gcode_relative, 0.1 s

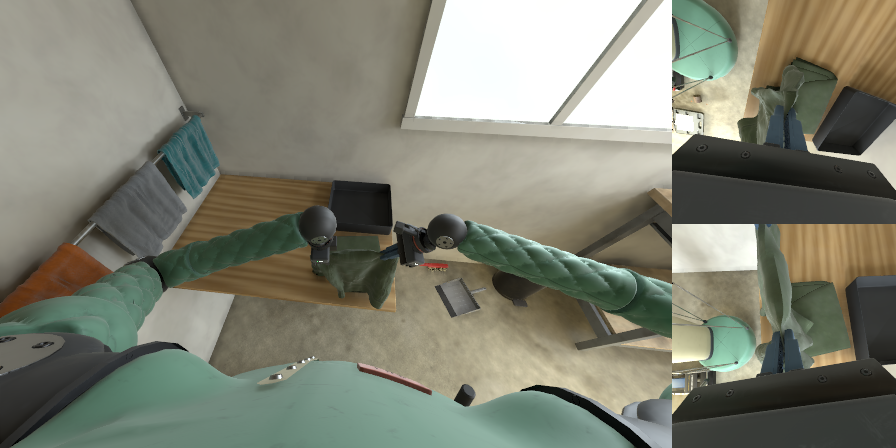R 504 -110 1072, 9 59 -80, 98 10 18, 5. L 486 83 1069, 17 2 -98, 98 10 17, 4. Base. Head 6 52. Camera 137 5 1685, 61 6 -79, 10 -100 0

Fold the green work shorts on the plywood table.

T1 G91 G1 X0.0 Y0.0 Z0.0 A0.0 B0.0 C0.0 S0.0
T2 G91 G1 X0.0 Y0.0 Z0.0 A0.0 B0.0 C0.0 S5.9
